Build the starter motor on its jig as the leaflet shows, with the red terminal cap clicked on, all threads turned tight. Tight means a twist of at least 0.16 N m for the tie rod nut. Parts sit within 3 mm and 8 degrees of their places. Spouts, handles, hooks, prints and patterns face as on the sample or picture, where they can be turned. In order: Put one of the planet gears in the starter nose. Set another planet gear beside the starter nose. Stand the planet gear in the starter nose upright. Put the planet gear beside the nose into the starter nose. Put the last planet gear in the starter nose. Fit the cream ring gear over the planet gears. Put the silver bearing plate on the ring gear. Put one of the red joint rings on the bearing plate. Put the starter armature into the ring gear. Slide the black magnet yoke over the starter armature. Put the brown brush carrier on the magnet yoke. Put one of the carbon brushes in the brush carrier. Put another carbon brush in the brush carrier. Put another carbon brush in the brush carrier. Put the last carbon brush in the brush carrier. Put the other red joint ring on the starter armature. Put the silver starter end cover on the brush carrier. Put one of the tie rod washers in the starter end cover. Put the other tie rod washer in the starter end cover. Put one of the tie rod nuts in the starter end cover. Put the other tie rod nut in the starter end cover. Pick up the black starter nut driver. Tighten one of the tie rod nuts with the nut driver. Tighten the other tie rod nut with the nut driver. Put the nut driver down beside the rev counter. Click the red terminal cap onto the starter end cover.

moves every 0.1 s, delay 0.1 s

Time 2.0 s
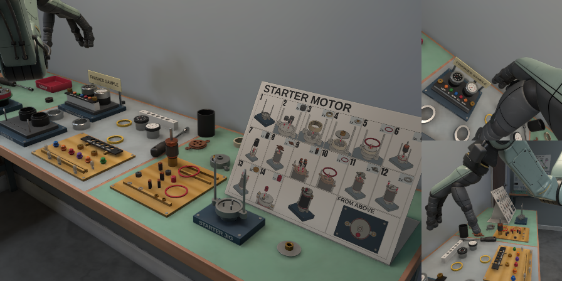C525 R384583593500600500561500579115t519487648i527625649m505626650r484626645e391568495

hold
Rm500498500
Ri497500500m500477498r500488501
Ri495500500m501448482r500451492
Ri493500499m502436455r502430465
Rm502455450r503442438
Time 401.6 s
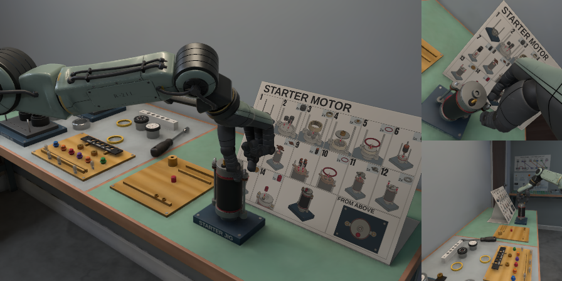C525 R516611441510599493567498574012t520534649i521577650m508552590r487548580e408561430

R499500501499500498500t500503499i501494499m500500498r500500498
R499500501499499498500t500501500i500499500m499500500r500500499
R499500501498499499500t500501500i500499500
R499499501498500499500t500505499i500496499m500500498r500500498
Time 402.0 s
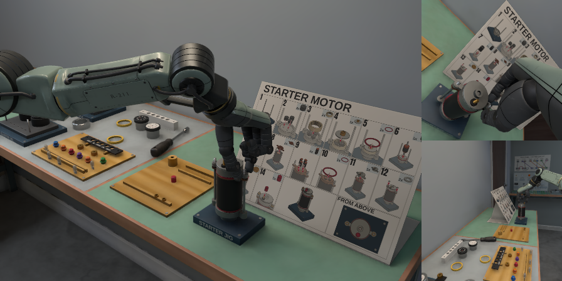C525 R515611442512599491567498575008t520536648i521573650m508552589r487548579e407562431

R499500501498500499500t500501500i500502500m501500500r500500501
R499500501498499499500m500500501
R499500501499499499500
R499500501499500498500
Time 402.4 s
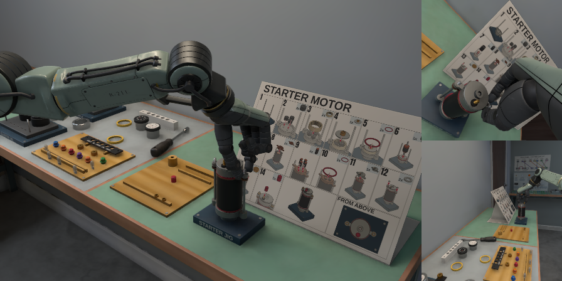C525 R515611442514598488566500575007t520538648i521575650m508552590r487548579e405563432

R499500501498500498500
R499500501
hold
hold
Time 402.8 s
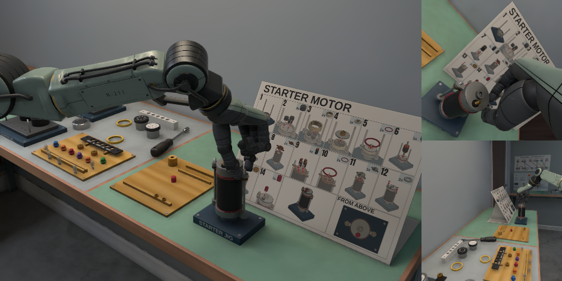C525 R515611442516598486566500575008t520538648i521575650m508553590r487548580e404564432

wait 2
Rt500503500i500498500
R499501500t500504500i500497500
Rt500504500i500497500
Rt500504500i500496500
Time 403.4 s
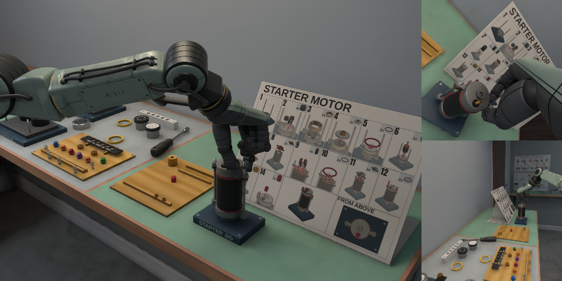C525 R514611442516598486566500575004t520540648i521573650m508553590r487548580e404564432

Rt500504500
Rt500499500i500496500
Ri501496500
R500500500t500502500i500499500
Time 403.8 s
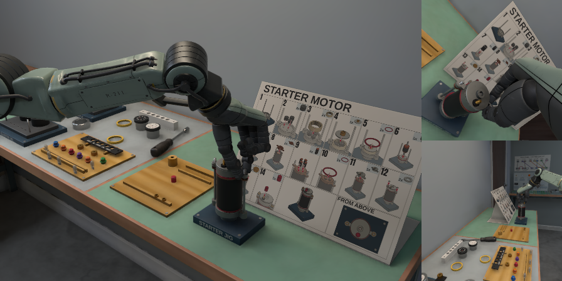C525 R514611442516598486566500575001t519541649i522569650m508553590r487548580e404564432

Rt500505499i500498499m500500497r500500498
Rm500499496r500500496
Rt500505499i500496499
Ri501496499m500500496r500500497
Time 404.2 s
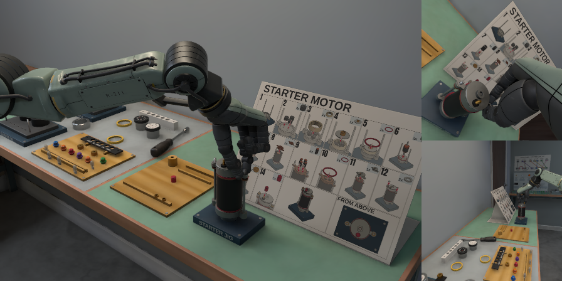C525 R514611442516598486566500575000t519543649i521569650m508552587r487549577e404564432

Rr500501497
R500498500m500501497
R500495500501500501500
R501495500
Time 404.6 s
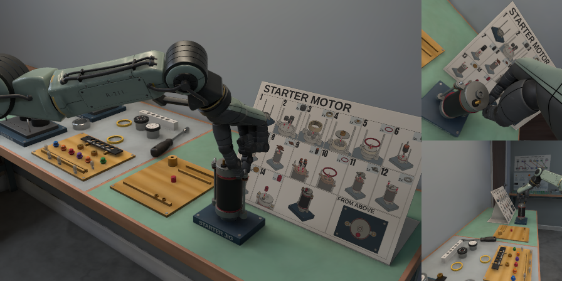C525 R514611442516598486566500575000t519544649i522569650m508553583r487549573e404564432

R501497500501500502500
R500498500502500502500
R500498499502500502500t501502499
R500499499502501502500
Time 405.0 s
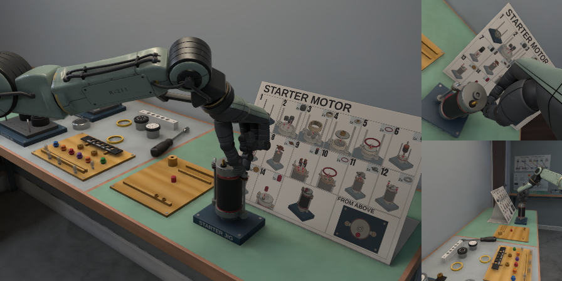C525 R515610442513598489566500575000t519545648i522567649m508553583r487549573e406563432

R500499500503501503500
R501499500503500503500t500502500
R501499499502500503500
R501499499502501503500
